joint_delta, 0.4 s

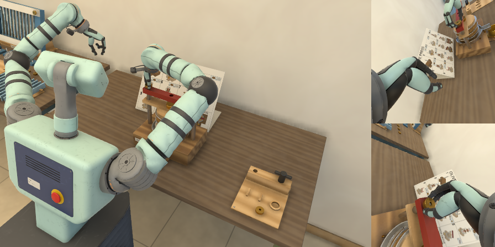R joints 132 50 -91 95 117 -64 54, 549 20 1059, 0 0 -100, 77 64 0, 23, tips 13 21 104, 20 56 105, 5 57 105. L joints 100 79 -49 77 144 -104 12, 579 303 1119, -1 0 -100, -65 76 1, 6, tips 13 -26 104, 13 -53 105, 6 -36 62. Torso joints 154. Base. Camera -354 -600 1720, 71 34 -62, 47 -88 5

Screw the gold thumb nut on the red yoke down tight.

R625435368505485435872484t504528489i498484495m499486494 L503498499500499499502501t500500500i500500500m500500500 B500500500
